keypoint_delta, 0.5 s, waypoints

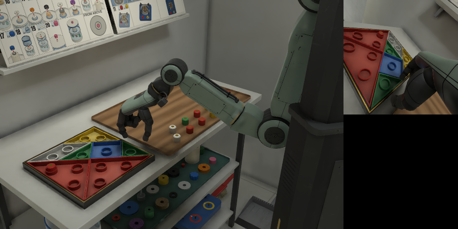R -115 649 1045, -1 100 0, -97 -1 23, 31, tips 19 21 149, 19 91 150, 8 52 90, -13 49 79. Base. Camera 718, 0 48 88, 100 -1 0

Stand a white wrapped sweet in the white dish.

R631507562503499508501500495t500499500i500500500m500500500r500500500 B500500500
